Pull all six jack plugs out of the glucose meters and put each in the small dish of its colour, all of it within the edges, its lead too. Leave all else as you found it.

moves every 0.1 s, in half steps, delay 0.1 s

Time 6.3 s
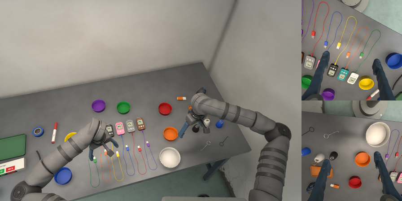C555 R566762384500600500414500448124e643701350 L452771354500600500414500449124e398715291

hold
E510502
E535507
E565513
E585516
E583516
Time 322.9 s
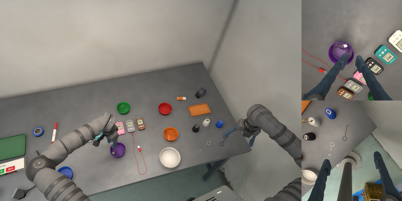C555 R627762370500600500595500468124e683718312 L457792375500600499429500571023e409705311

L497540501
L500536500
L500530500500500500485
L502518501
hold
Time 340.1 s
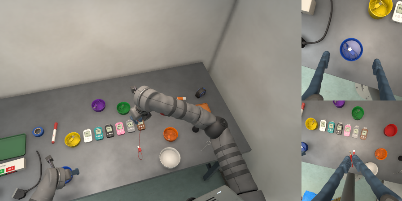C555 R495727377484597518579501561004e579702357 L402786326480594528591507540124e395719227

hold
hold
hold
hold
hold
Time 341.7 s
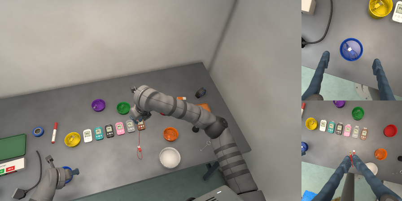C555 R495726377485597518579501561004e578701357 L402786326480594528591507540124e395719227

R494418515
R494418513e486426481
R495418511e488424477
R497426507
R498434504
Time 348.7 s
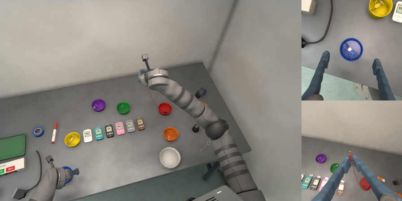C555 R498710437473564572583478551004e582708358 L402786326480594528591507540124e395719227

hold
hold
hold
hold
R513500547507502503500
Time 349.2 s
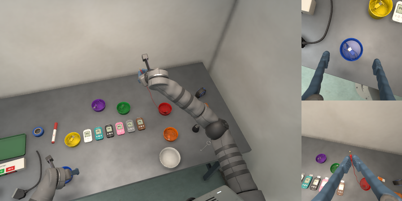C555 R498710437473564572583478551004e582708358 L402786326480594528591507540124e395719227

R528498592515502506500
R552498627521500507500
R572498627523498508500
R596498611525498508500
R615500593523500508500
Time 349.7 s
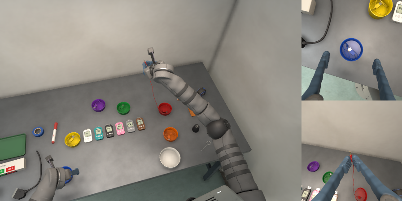C555 R507709457471556578584475549004e587708359 L402786326480594528591507540124e395719227

R633502566511500505500
R641504541496500498500
R646506510485500496500
R643510485477500492500
R640520462475500492500
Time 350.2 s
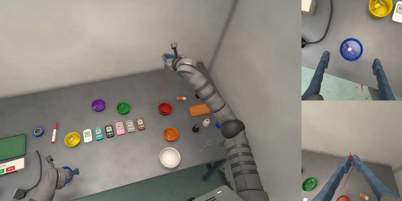C555 R535710468471554579584475548004e607712360 L402786326480594528591507540124e395719227

R632530446475500492500
R619536425472506499500
R602536404471514507500
R576536384467520510500
R551538372467524512500
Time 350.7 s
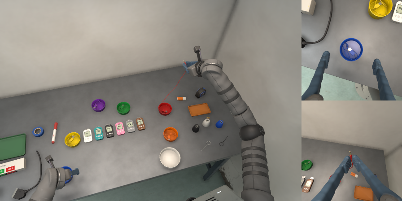C555 R560715456474566570585482549004e625715357 L402786326480594528591507540124e395719227

R514538367467524512500
R480540368467526512500
R443540378472526514500
R413540393480526516500
R389542418486526518500
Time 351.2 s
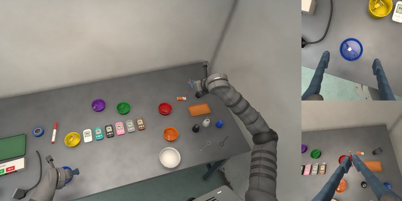C555 R561724427479578559594501533004e637716353 L402786326480594528591507540124e395719227

R371542445490526519500e424506526
R367540486491526520500
R370540525491526520500
R387542567491534527500
R411544597490542533500
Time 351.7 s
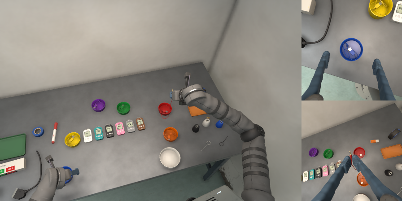C555 R537732420479579557598515515004e622717358 L402786326480594528591507540124e395719227

R440552614491550537500
R467560618490552539500
R495568613490554539500
R518570606488554538500
R547574590482554536500
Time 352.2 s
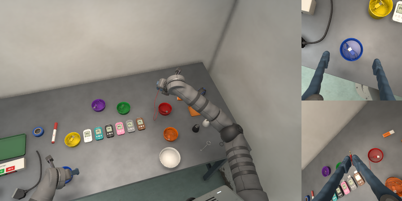C555 R524744444479580556588541476004e600722359 L402786326480594528591508540124e395719227

R568574570476554531500
R586576543470556529500
R593574516467558525500
R590574482468558523500
R580574456468558523500
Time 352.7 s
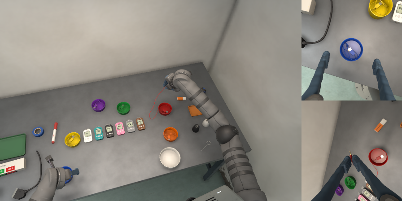C555 R539760455482586548559548436004e601726359 L402786326480594528591507540124e395719227

R557572433475558524500
R532572420480560526500
R501572416485560526500
R474572417486560527500
R448570434488560528500
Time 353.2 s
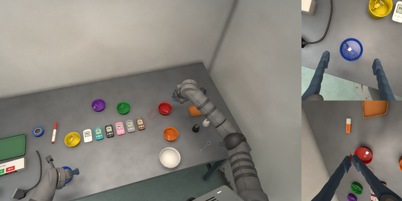C555 R548774442485589542521544413004e613737355 L402786326480594528591507540124e395719227

R430570455488562528500
R424568485487570531500
R427568512487578536500
R451564538485586539500
R479560554487588540500
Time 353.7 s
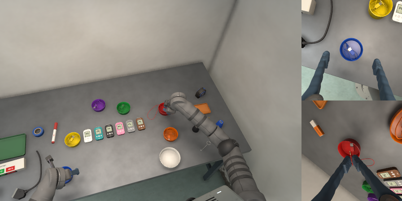C555 R535789434485590540468534412004e605747352 L402786326480594528591507540124e395719227

R510558552487590540500
R529556539488586538500
R528540521493562527500
hold
hold
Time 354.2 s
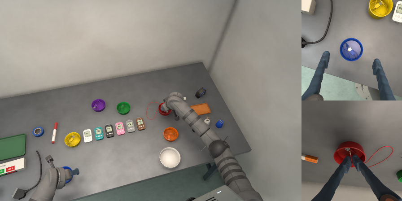C555 R536802443485590541414509449004e596750350 L402786326480594528591507540124e395719227

R502500501
hold
hold
R503484497498498499500
R507470490497494497500
R515460474496482489500
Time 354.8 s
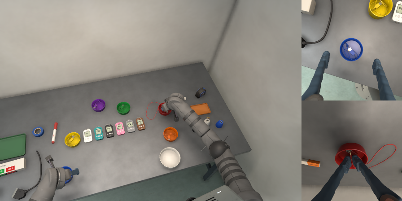C555 R537801443485590541414508450004e597750350 L402786326480594528591507540124e395719227

R525464456494468482500
R534476441497452477500
R537490433498442473500e564512493
R538500436499432471500
R536502446501424468500
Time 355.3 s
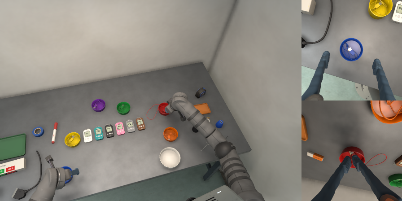C555 R542795434487592536429517431004e605751350 L402786326480594528591507540124e395719227

R528502464502414466500
R523500482503408467500
R519498497503406467500
R515496506507406468500
R511498511509406469500
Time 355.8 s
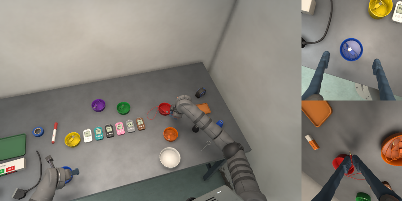C555 R548795427489594531488530405004e614750350 L402786326480594528591507540124e395719227

R510500513509404469500
R504498517511404470500
R499498522513404471500
R491498527515406470500
R487498531517406470500
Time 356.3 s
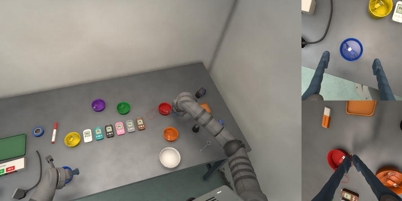C555 R549794430489595530564530429004e613746352 L402786326480594528591507540124e395719227

R481498533519406471500
R481500533520406469500
R477502534520406469500
R474504535520406467500
R466514533520406467500
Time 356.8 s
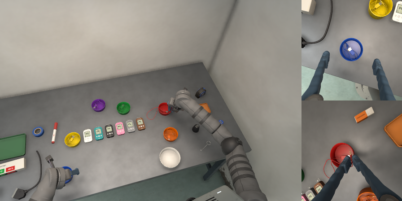C555 R546794437488593534597518484004e609743353 L402786326480594528591507540124e395719227

R464524534520412469500
R469534526517434477500
R482540516511458485500
R491532505506480492500
hold
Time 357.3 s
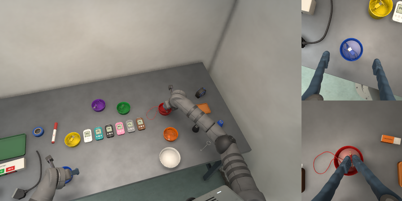C555 R539800443486592538591497541004e601742354 L402786326480594528591507540124e395719227

hold
R500500500
hold
hold
R500500500500498500510
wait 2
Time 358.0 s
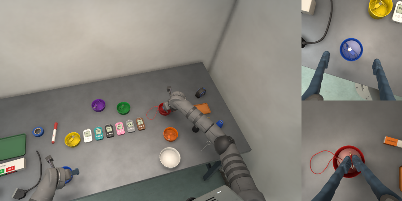C555 R539802443487591538590495543004e601742354 L402786326480594528591507540124e395719227

R500500500
R500496500
R501488498
R502478494
R503466493
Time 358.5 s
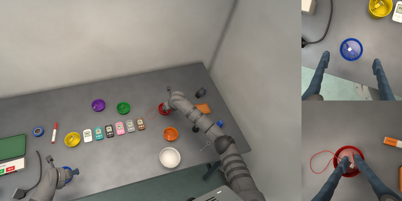C555 R539800443486591538590495544016e602742354 L402786326480594528591507540124e395719227

R504460491
R502456490
R494456498507500503540
R482456516518500508540
R472458529528500512540
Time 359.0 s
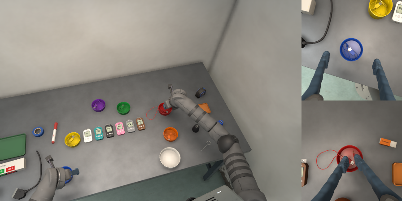C555 R539791442485589542590495543016e606740355 L402786326480594528591507540124e395719227

R468464534530500511540
R474474526525500508540
R485484515515500506540
R493494506507500503540
R499498502502500501540
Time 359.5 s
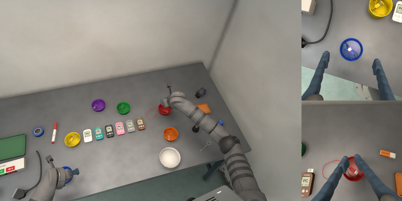C555 R534786447480581555590494542027e607742354 L402786326480594528591507540124e395719227

R500500500500500500540
R500500500500500500540
R500500500500500500540
R500500500500500500540
R500500500500500500540
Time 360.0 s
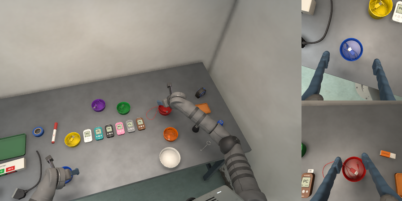C555 R534786447480581555590494542079e607742354 L402786326480594528591507540124e395719227

R500500500500500500540
R500500500500500500528
hold
hold
hold
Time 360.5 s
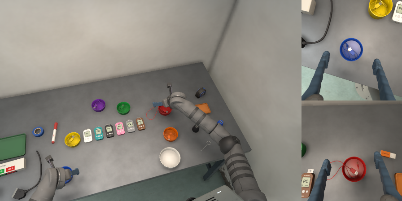C555 R534786447480581555590494542124e607742354 L402786326480594528591507540124e395719227

R486508481484526506472
R472518460468552513500
R453528436454582515500
R447534425449600513500
R449534426454598506500
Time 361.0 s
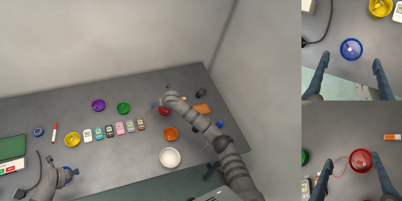C555 R528790438492591541600507504096e593740354 L402786326480594528591507540124e395719227

R455526437462584501500
R472516458477554499500
hold
R496502494496510498500
hold
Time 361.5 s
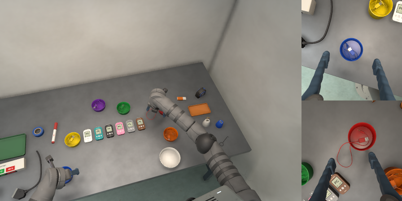C555 R522793430504597526593505464096e576735353 L402786326480594528591507540124e395719227

hold
R502500501
hold
hold
R502500501
hold
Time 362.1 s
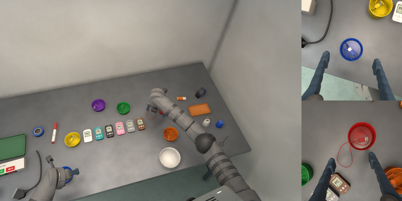C555 R522793430505597526593505464096e576735353 L402786326480594528591507540124e395719227

hold
hold
R501508503499518513460
R502514505499532523460
R502514505499532522460
R500512504500520515500
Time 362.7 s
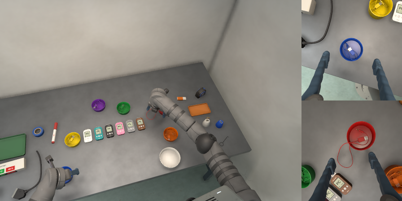C555 R523795431500597525588512454094e579737353 L402786326480594528591507540124e395719227

R497526507499524517460
R499548513497534523460
R500558515496532520461
R496552514499518513460
R496532509500506504460
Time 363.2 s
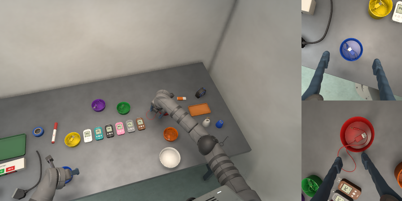C555 R522801433493597524576521438056e580740352 L402786326480594528591507540124e395719227

hold
hold
R498510504504500502460
R497502501504500502477
hold
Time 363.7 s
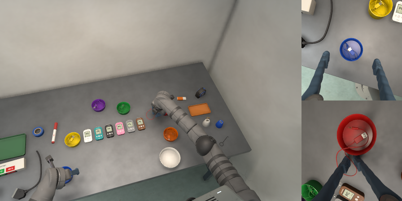C555 R522805434492597524574522436008e578740351 L402786326480594528591507540124e395719227

hold
R499498502
R503482503
R506462507
R509436508
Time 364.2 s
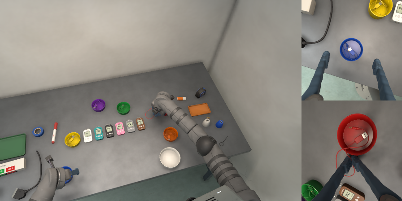C555 R522805434491597525574523436000e578740351 L402786326480594528591507540124e395719227

R515422511
R525426517
R541442522
R557476529
R571506533
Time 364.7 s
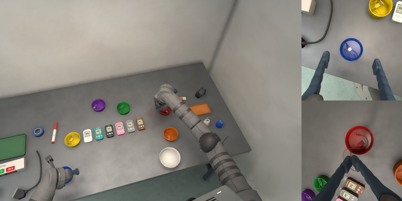C555 R527790437491596525574523436000e583735355 L402786326480594528591507540124e395719227

R570538530
R561554526
R542560518
R526556511500500500516
R513538506
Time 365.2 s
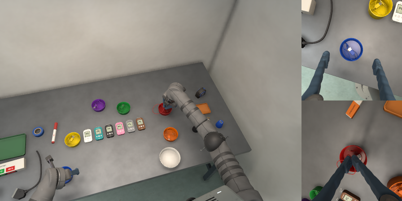C555 R539797442491597524574523436000e587736355 L402786326480594528591507540124e395719227

R506520502
hold
hold
R501494498
R501484498
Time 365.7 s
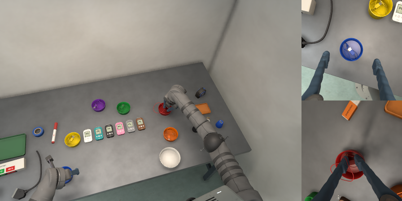C555 R541802443491597524574523436016e587737354 L402786326480594528591507540124e395719227

R502470496e519494506
R502460494
R503456493
R501456494501498498540
R497460501513486484540
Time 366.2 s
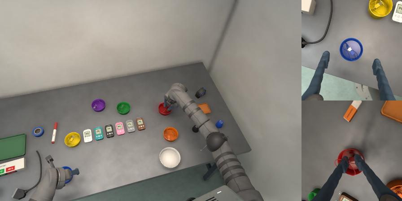C555 R541795442491597525574523436016e591736355 L402786326480594528591507540124e395719227

R492466508529470469540
R488470512540460452540
R485470515543456446540
R487472516538460447540
R488476512530468454540
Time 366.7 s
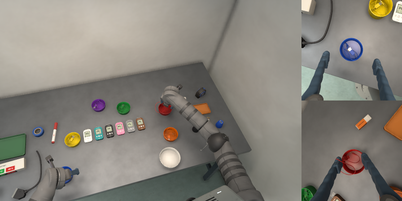C555 R539788444509589546591512460056e592738355 L402786326480594528591507540124e395719227

R492486508519480471540
R495492502508490486540
R499498502502498496540
R500500500500500500528
hold
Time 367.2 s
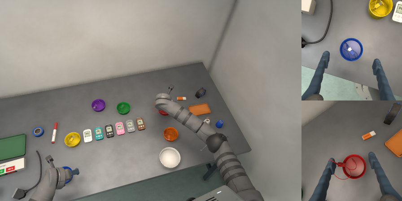C555 R538786445517581556596500471098e591738355 L402786326480594528591507540124e395719227

R500500500500500500500
hold
hold
hold
hold
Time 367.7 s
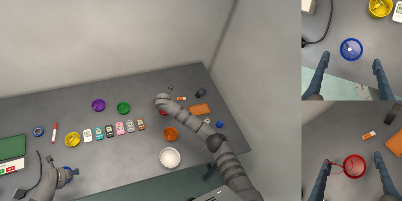C555 R538786445517581556596500471124e590738355 L402786326480594528591507540124e395719227

hold
hold
hold
hold
hold
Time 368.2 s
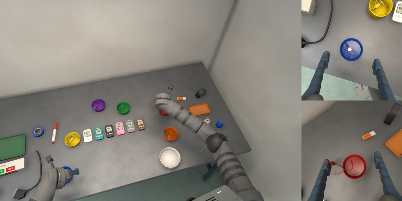C555 R538786445517581556596500471124e590738355 L402786326480594528591507540124e395719227

hold
hold
hold
hold
hold
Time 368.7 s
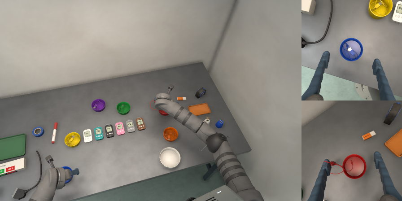C555 R538786445517581556596500471124e590738355 L402786326480594528591507540124e395719227

hold
R500488500
R500474500500500500488
R499462497
R500460496500500500464
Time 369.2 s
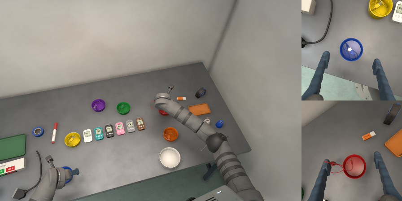C555 R538783445517581556596500471124e591737355 L402786326480594528591507540124e395719227

R503470493
R508482491500500500460
R512492488500500500475
R513498484500500500469
R516500483
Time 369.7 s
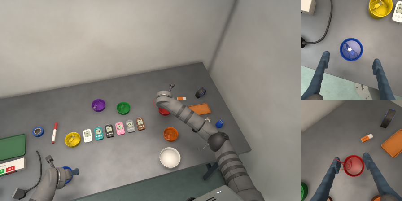C555 R539778444517581557596500471064e593736356 L402786326480594528591507540124e395719227

R514502482500500500478
R514500482
R513500484498500499493
R510500487
R508500491
